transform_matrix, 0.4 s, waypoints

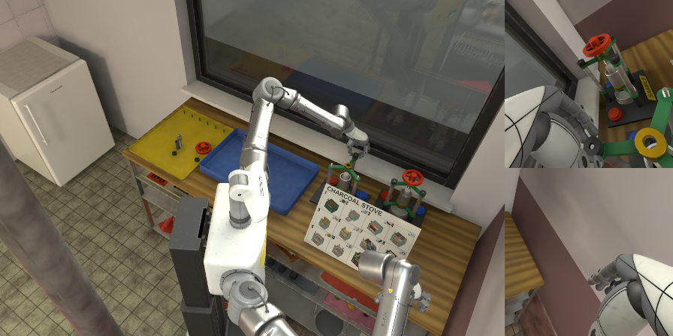R 533 -178 1255, 0 0 -100, 100 0 0, 104, tips 9 -10 133, 25 112 135, 6 113 135, -11 113 131. L 518 629 1039, -1 0 -100, -100 8 1, 24, tips 15 -30 134, 26 -70 135, 7 -71 135, -11 -43 71. Base. Camera 160 -739 2407, -6 67 -74, 100 8 -1
right matrix: 0.000 1.000 -0.003 0.533 1.000 0.000 -0.001 -0.178 -0.001 -0.003 -1.000 1.255; gripper: 0.104; thumb: 0.009 -0.010 0.133; index: 0.025 0.112 0.135; middle: 0.006 0.113 0.135; ring: -0.011 0.113 0.131
left matrix: -0.080 -0.997 -0.007 0.518 -0.997 0.080 -0.001 0.629 0.001 0.006 -1.000 1.039; gripper: 0.024; thumb: 0.015 -0.030 0.134; index: 0.026 -0.070 0.135; middle: 0.007 -0.071 0.135; ring: -0.011 -0.043 0.071
base: 0.000 0.000 0.000

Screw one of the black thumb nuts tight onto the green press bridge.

right matrix: 0.000 1.000 -0.003 0.533 1.000 0.000 -0.002 -0.176 -0.002 -0.003 -1.000 1.255; middle: 0.007 0.113 0.135
left matrix: -0.524 -0.851 0.000 0.519 -0.851 0.524 0.003 0.629 -0.002 0.002 -1.000 1.039; gripper: 0.007; thumb: 0.016 -0.042 0.131; index: 0.025 -0.066 0.134; middle: 0.007 -0.066 0.133; ring: -0.011 -0.043 0.068
